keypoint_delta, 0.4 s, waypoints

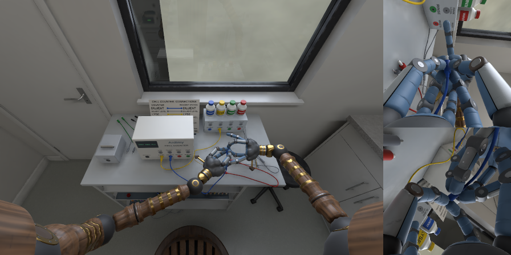R 214 793 499, -96 19 22, -16 -97 16, 0, tips 0 -9 163, 116 0 177, 0 9 163, -116 0 177. L 205 788 464, 68 9 73, -52 -65 56, 13, tips 0 19 179, 17 0 180, 0 -14 180, -15 0 180. Base. Head 0 50. Camera 1742, 0 77 64, 100 0 0

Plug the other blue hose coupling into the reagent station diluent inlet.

R499500501t500501499i500500500m500498499r500500499 L500500500507509493493491508t500490496i488500494m500511493r511500493 B500500500
